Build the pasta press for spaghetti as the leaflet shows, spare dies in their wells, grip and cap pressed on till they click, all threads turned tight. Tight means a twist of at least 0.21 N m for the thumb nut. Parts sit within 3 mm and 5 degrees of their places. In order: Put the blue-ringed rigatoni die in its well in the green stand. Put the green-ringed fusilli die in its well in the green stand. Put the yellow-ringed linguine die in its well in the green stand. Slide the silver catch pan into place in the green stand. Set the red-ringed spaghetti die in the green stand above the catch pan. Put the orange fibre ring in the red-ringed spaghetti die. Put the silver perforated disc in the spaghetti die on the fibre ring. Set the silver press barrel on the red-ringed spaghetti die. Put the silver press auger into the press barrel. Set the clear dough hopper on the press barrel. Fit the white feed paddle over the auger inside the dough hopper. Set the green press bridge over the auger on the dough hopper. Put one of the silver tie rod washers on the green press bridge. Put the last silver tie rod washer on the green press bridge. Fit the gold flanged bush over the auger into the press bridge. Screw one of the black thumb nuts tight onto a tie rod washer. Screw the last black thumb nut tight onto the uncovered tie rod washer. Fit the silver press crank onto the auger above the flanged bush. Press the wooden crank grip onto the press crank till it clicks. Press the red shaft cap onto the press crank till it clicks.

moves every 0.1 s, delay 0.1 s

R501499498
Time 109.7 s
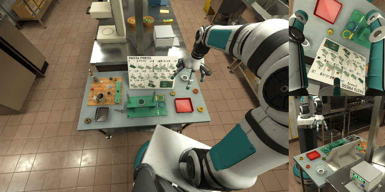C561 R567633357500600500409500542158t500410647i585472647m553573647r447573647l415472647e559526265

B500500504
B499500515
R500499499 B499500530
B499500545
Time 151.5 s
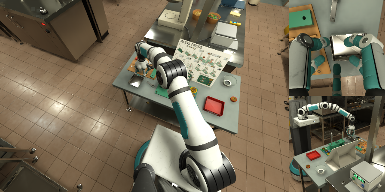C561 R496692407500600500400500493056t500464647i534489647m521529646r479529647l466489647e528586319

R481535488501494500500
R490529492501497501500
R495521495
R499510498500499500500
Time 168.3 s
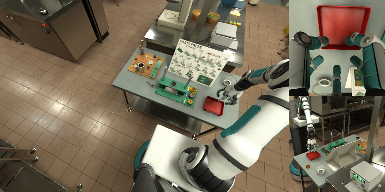C561 R655688344499600500481500598062t500461646i537488647m523532647r477532647l463488647e602555289

R549510512
R548511513
R547513513
R546514514
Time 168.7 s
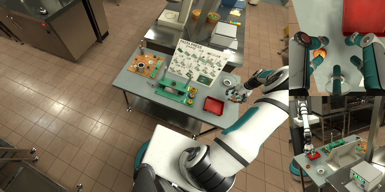C561 R676693350499600499481500598062t500461646i537488647m523532647r477532647l463488647e613570293

R541517514
R534518512
R522517508
R512514504
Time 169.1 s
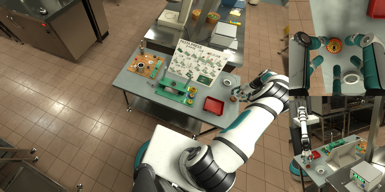C561 R693701355499600499481500598062t500461646i537488647m523532647r477532647l463488647e622596295

R504508502
hold
hold
hold
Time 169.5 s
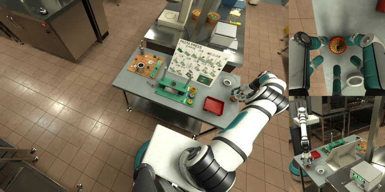C561 R694704356500600500481500598062t500461646i537488647m523532647r477532647l463488647e623600296

hold
hold
R498499500
hold
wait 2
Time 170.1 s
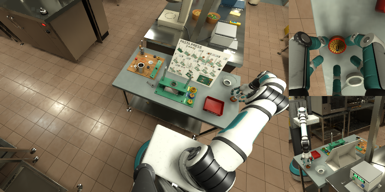C561 R694704356500600500481500598062t500461646i537488647m523532647r477532647l463488647e623600296

R499510499
R498521500
R498523500
R499516500
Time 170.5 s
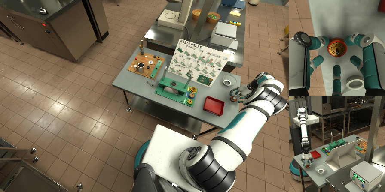C561 R694708356499600500481500598062t500461646i537488647m523532647r477532647l463488647e623604296

R500508499
hold
hold
hold
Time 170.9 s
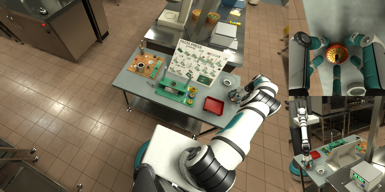C561 R694713356500600500481500598062t500461646i537488647m523532647r477532647l463488647e623608296

Ri498501500m499498500r501499500l502501500
Rt500504501i495502500m497496500r503496500l505502500
Rm497496500
Rt500504500i495502500m497496500r503496500l505502500
Rt500506500i495501500m497496500r503496500l505502500
Rt500506500i495501500m497496500r503496500l505501500
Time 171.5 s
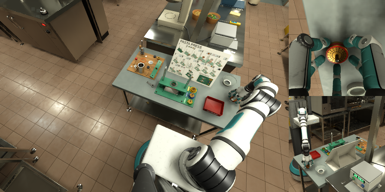C561 R694713356500600500481500598053t500465647i532490647m520528647r479528647l467490647e623608296

Rt500505500i495501500m497496500r503496500l505501500
Rt500501500i499500500m497496500r503496500l505501500
Rm500499500r503496500l501500500
Rt500504498i494502498m497496498r502497498l505501498
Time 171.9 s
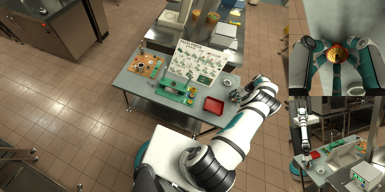C561 R694713356500600500481500598044t500469647i529491647m518524647r483524647l472491647e623608296

Rt500509497i489504496m494493496r504494497l509503496
Rt500512496i485505494m492489494r507490495l514505494
R499497499r507490495l513504494
R499489500t500510496
R497479501i487503494l513503494
R490468505
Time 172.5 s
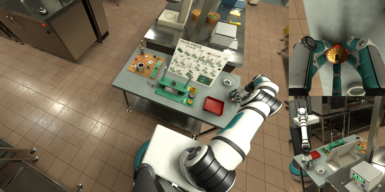C561 R694712356500600500481500598043t500471647i528491647m517524647r483524647l472492647e623606296

R481462510
R474459514
R468460516
R465461517
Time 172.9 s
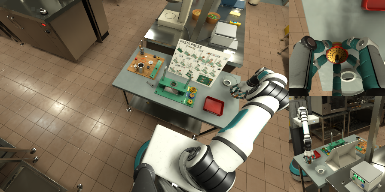C561 R686696361500600500481500598042t500471647i528491647m517524647r483524647l472492647e617587298

R464462518
R463464517
R462465516
R460466516
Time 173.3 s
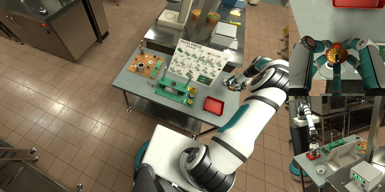C561 R670680369500600500481500598042t500471647i528491647m517524647r483524647l472492647e608573300

R459466515
R459467514
R458468514
R457470513
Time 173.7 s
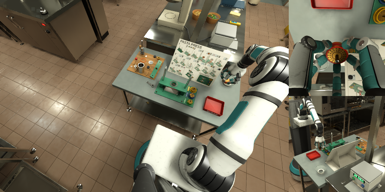C561 R655668375500600500481500598042t500471647i528491647m517524647r483524647l472492647e600564300

R456471511
R456472509
R455473509
R453475508
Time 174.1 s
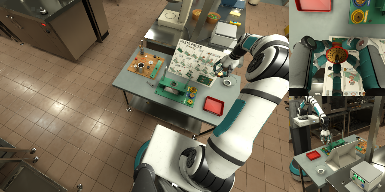C561 R637656381500600500481500598042t500471647i528491647m517524647r483524647l472492647e590555299

R452476506
R451478505
R450481504
R449485502
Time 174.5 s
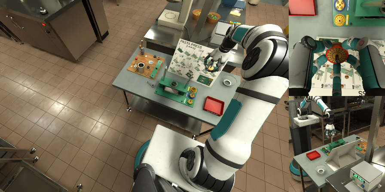C561 R616647385500600500481500598042t500471647i528491647m517524647r483524647l472492647e580548296

R449489500
R449494499
R449500497
R450509496
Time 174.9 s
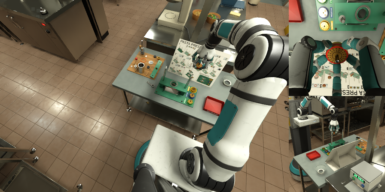C561 R594642386500600500481500598042t500471647i528491647m517524647r483524647l472492647e570543294

R453519495
R460529495i487502495m493489495r508490495l513502495
R468538494
R477544495
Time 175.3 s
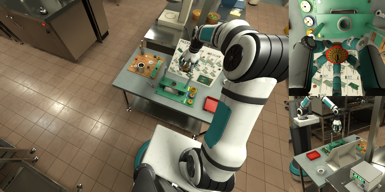C561 R572653385500600500481500598042t500471647i528491647m517524647r483524647l472492647e562543296

R484548496
R491545497
R496541497
R499530498
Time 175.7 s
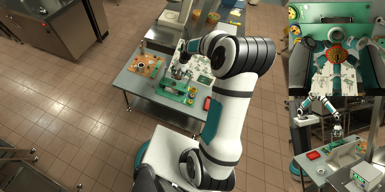C561 R566673384500600499481501598042t500471647i528491647m517524647r483524646l472491647e561550303

R500519499
R501508499
R501503499
hold
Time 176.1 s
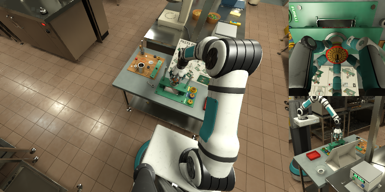C561 R566681384500600500481500598042t500471647i528491647m517524647r483524646l472491647e561553306

hold
hold
R500498498
R500499498r507489494
R500507498
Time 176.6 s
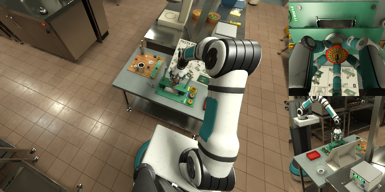C561 R566682384500600500481500598042t500471647i528491647m517524647r483524646l472491647e561553306

R501515498
R501516498
R501512498
R500508499500500501500
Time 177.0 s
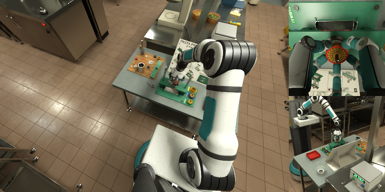C561 R566688383500600500481500598042t500471647i528491647m517523647r483523646l472491647e561556308

R500506499
hold
R500501498i487504494m494490495r507491495l514502494
hold
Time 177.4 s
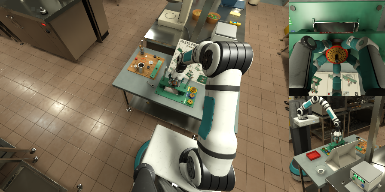C561 R566690384499600499481500598042t500470647i528491647m517523646r483523646l472491647e561558310

hold
hold
hold
R501498498
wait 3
Rt500505498i493501498m497495498r503495498l507501498
Rt500499500i499500500m500499500r500499500l501500500
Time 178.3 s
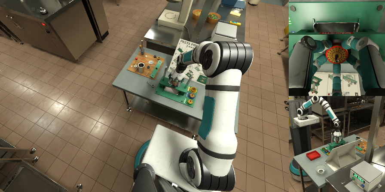C561 R566691383499600499481500598043t500470647i528491647m517524646r483523646l472491647e561558309

Ri501500500m500501500r500501500l499500500
Rm500501500r500501500
Rt500500499i501500499m500501499r500501499l499500499
Rt500499500m501501500r499501500
R501499499t500495500i505498500m503504500r497504500l495498500
Rt500495500m503504500r497504500
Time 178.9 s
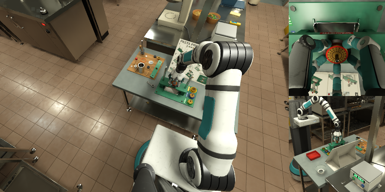C561 R566690383499600499481500598047t500468647i530490647m518526647r482526646l470490647e561557310

hold
Rm501501500r499501500
R500494498
R500485498
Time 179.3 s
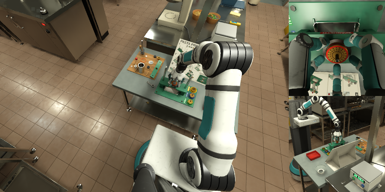C561 R566690383499600499481500598056t500464647i534489647m521529647r479529646l465489647e561558310

R500474499t500501500l500500499
R501465499
R501457499
R501453499
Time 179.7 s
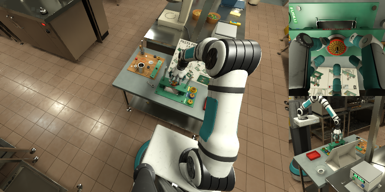C561 R566681383499600500481500598056t500464647i535489647m521529647r479529646l466489646e561552305

R500452499
R500452499
R500453499
R501455499
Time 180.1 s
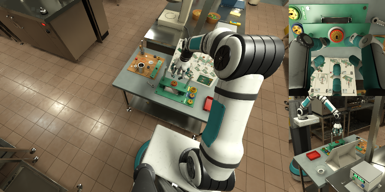C561 R566661383499600500481500598055t500464647i535489647m521529647r479529646l465489646e561544297

R501462499
R501472499
R500483499
hold
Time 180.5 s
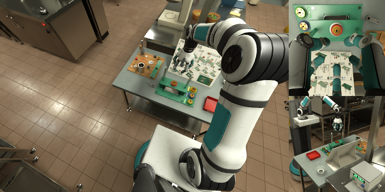C561 R566644384499600500481500598055t500464647i535489647m521529647r479529646l465489646e560539291

hold
hold
R501499498
hold
R502499498
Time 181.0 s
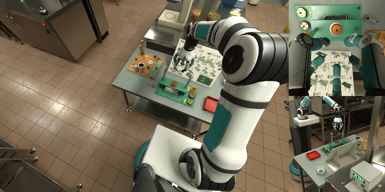C561 R566643383499600499481500598055t500464647i535489647m521529647r479529646l465489646e560539291

hold
hold
hold
B501502500
B504508500
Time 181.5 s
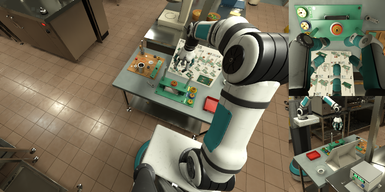C561 R566643384499600500481500598055t500464647i535489647m521529647r479529646l465489646e560539291

B508517500
B513526499
B517535499
B520542499
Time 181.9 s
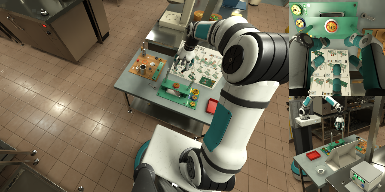C561 R566643384499600500481500598055t500464647i535489647m521529647r479529646l465489646e561539290

B522549500
B525554500
B527558499
B529561499
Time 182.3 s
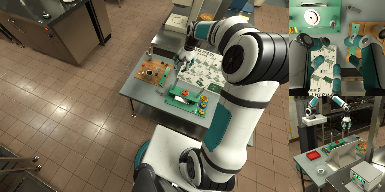C561 R566643384499600500481500598055t500464647i535489647m521529647r479529646l465489646e562539289

B529562499
B529563499
B529562499
B528559499
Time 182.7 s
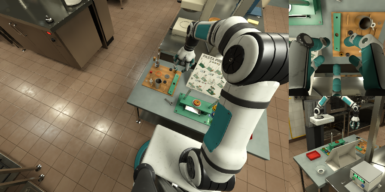C561 R566643383499600499481500598055t500464647i535489647m521529647r479529646l465489646e563539288

B526555499
B524551499
B521545499
B518538500
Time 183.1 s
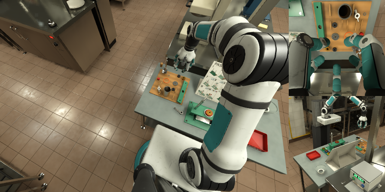C561 R566643383499600499481500598055t500464647i535489647m521529647r479529646l465489646e562539288

B514530500
B510521500
B505512499
hold
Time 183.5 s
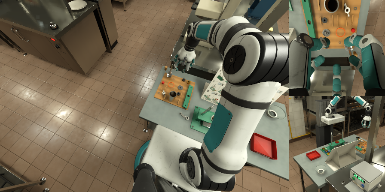C561 R567643383499600499481501598055t500464647i535489647m521529647r479529646l465489646e561539289

hold
hold
hold
hold
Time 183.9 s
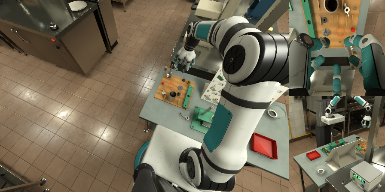C561 R566643383499600500481500598055t500464647i535489647m521529647r479529646l465489646e560539291

hold
hold
R501505500500499500500t500499500m501501500r499501500
R500512502500498500500t500495500i503499499m503503500r497504500l496499500
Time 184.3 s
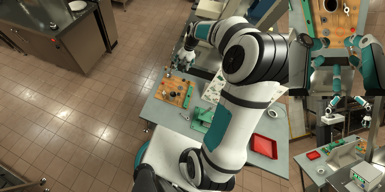C561 R566643384499600499481500598055t500464647i535489647m521529647r479529646l465489646e560539291

R500525504500497500500t500494500i505498499m503504500r497505500l495498500
R500535506501496500500
R500543507501496500500i503499500
R499546507500495500500m501501500
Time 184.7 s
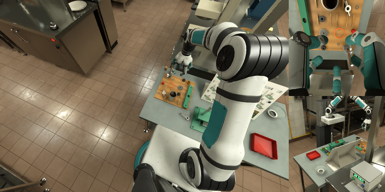C561 R566656386499600499476500597066t500459647i539487646m524533647r476533646l461487646e560543296

R499547507500495500500
R500547507501495500500
R500547506501496500500
R500547507501496500500
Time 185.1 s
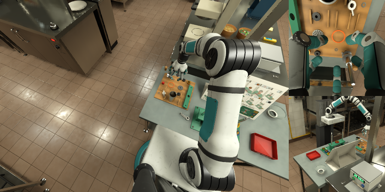C561 R566680390499600499469501595067t500458647i539487646m524533647r476534646l461487646e561556308

R499548507501495499500
R499547507501495499500
R500542506501496500500
R500536505501497500500
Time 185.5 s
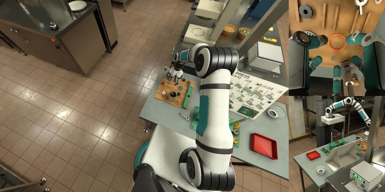C561 R565700393500600499462501593067t500458647i539487646m524533647r476534646l461487646e561570317

R500527503501498500500
R500519501501498500500
R501509500
hold
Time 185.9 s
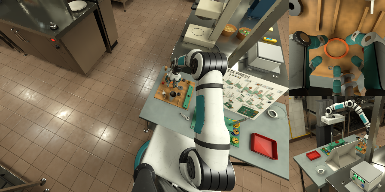C561 R565709395500600500460500592067t500458647i539487646m524533647r476534646l461487646e561576320

hold
R500499499
R500500499
R501503499
R502506499
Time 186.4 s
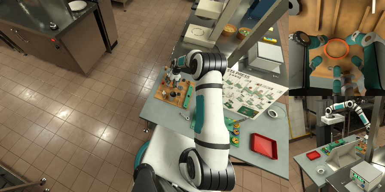C561 R565709395500600500460500592067t500458647i539487646m524533647r476534646l461487646e561576320

R501507498
R500506498
R500503499
hold
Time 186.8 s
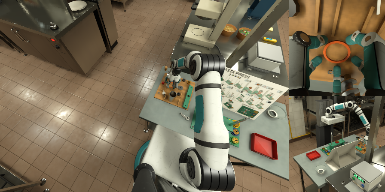C561 R566713395500600500460500592067t500458647i539487646m524533647r476534646l461487646e561578321

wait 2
Rt500504500i497501500m497497500r502497500l503501500
Rt500506500i496502500m497496500r502496500l504502500
Ri496502500m497496500r502496500
Rt500506500i496502500m497496500r503496500l504502500
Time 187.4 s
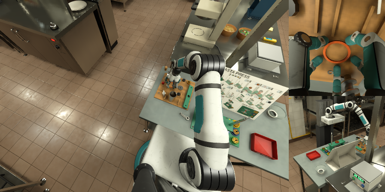C561 R566713395500600500460500592062t500462647i537488646m523531647r477532646l462488646e561579321

Rt500505500i496501500m497496500r503496500l504501500
Rt500505500i496501500m497496500r503496500l504501500
Rt500501500i496501500m500499500r503496500l504501500
Ri496501500r499500500l504501500
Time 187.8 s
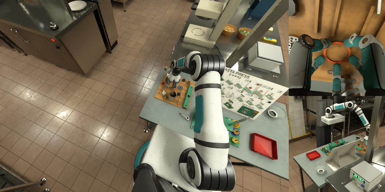C561 R566713395500600500460500592051t500467647i532490646m520528647r480528647l467490646e561579321

Ri496501500r499501500l504501500
Ri500499500l504501500
Ri501500500l505501500
Rl505502500
Rl506502500
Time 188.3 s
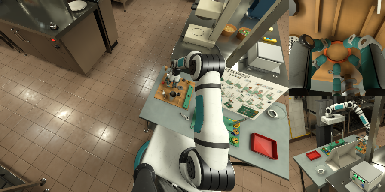C561 R566712395500600500460500592052t500467647i532490647m521528647r479528647l470490647e561579321

Rl506502500
Rl507502500
R500501498l507502499
Rl508503499
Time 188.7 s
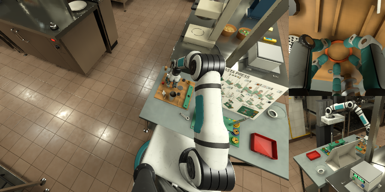C561 R566712395500600500460500592052t500467647i533490647m521528647r479528647l474492648e561578322

Rm499500500l509503499
Rl505501499
Rt500504498i493501498m495495498r503496498l507502496
Rt500508497i488503496m492491496r506492496l511503494
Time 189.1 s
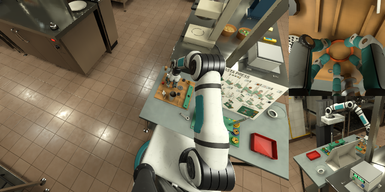C561 R566712395500600500460500592052t500468647i534490647m522528647r480528647l477493648e561578322

Rt500510496i485504494m490488494r508489495l514504492
hold
Rt500503499
Rr501499500
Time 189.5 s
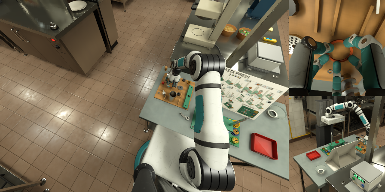C561 R566712395500600500460500592037t500477643i533490647m520528647r487518642l476492648e561578321

hold
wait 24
R501496498
R501487498
R508477498
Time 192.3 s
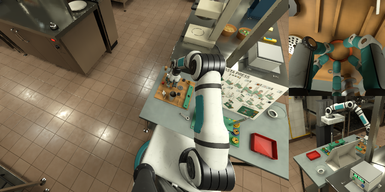C561 R566711395500600500460500592036t500477643i532489647m519528646r487518642l475492648e561578321

R519469496500501500500
R531469493
R540472491500502500500
R544475488
